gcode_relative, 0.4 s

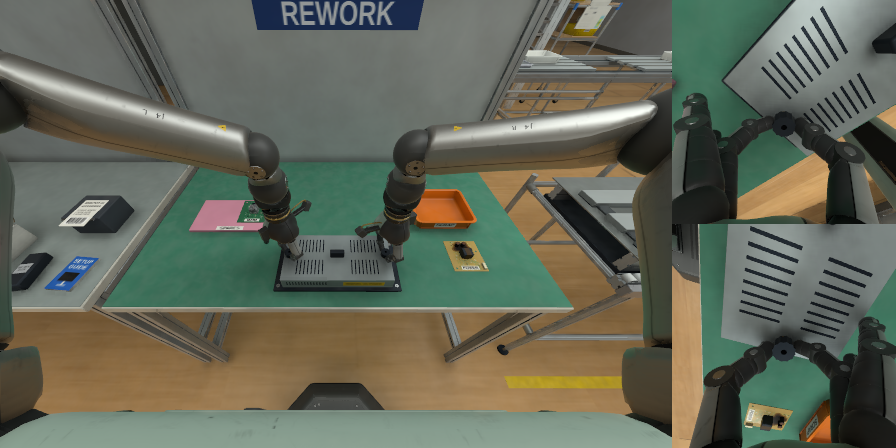R 488 -137 68, 0 0 -100, 93 37 0, 19, tips 0 -19 145, 23 85 142, 0 17 146, -23 78 145. L 488 129 69, 0 -2 -100, -72 -70 2, 19, tips 0 19 144, 23 -87 142, 0 -18 146, -23 -81 144. Base. Head 0 48. Camera 134 0 581, 67 0 -75, 0 -100 0

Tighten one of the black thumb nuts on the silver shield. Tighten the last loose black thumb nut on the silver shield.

T1 G91 G1 X-0.2 Y0.0 Z0.1 A0.1 B-0.1 C32.1 S22.7
T1 M100 (thumb) 0.0 -8.0 1.3
T1 M100 (middle) 0.0 10.5 2.1
T1 M100 (ring) 0.0 1.4 0.1
T2 G91 G1 X0.3 Y-0.1 Z-0.2 A0.3 B0.5 C32.3 S22.2
T2 M100 (thumb) 0.0 7.2 1.1
T2 M100 (index) 0.0 3.5 2.2
T2 M100 (middle) 0.0 -10.9 2.5
